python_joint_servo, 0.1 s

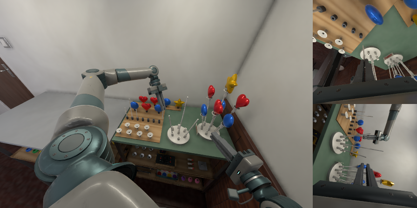R joints 11 2 -24 138 -141 66 -105, 500 86 239, 52 84 -12, 7 10 99, 9. L joints 86 73 -90 90 124 -84 -84, 531 428 176, -12 -56 -82, 99 -15 -5, 4. Torso joints 701. Base. Head 46 38. Camera 114 65 649, 54 57 -62, 72 -69 0
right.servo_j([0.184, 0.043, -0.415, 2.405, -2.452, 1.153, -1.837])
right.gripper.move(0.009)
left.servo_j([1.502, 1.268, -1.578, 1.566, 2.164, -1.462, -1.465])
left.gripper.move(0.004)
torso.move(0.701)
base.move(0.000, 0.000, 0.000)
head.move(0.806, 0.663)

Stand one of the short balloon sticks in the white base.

right.servo_j([0.184, 0.042, -0.416, 2.406, -2.453, 1.154, -1.836])
right.gripper.move(0.010)
left.servo_j([1.539, 1.148, -1.590, 1.575, 2.160, -1.442, -1.320])
left.gripper.move(0.000)
head.move(0.803, 0.663)
